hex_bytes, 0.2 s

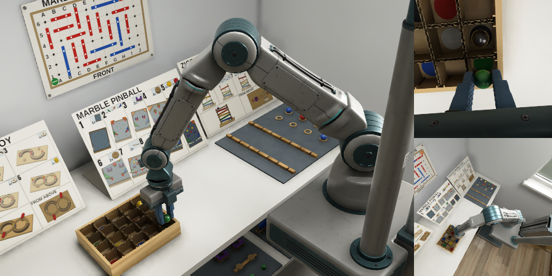R -167 907 939, 0 100 -1, 74 1 67, 23. Base. Camera 1741, -3 57 82, 100 6 0

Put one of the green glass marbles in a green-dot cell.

80E7F9852800800800FF2800800800
